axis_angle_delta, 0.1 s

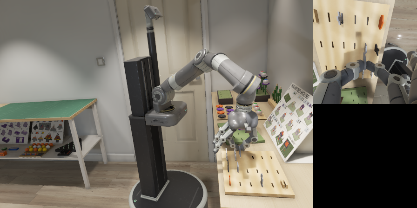R 574 -382 139, -10 10 -99, -96 -27 7, 0, tips 0 -12 175, 30 100 174, 0 10 177, -30 100 174. Base. Camera 685 -1289 649, -45 84 -31, 89 43 -12

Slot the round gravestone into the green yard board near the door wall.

position: -0.9 5.5 -0.2; rotation: -0.02 0.43 0.90 1.7; gripper: 0.0; thumb: 0.0 1.2 -0.6; index: 0.0 -0.6 0.3; middle: 0.0 -1.9 -0.9; ring: 0.0 -0.5 0.2
base: 0.0 0.0 0.0
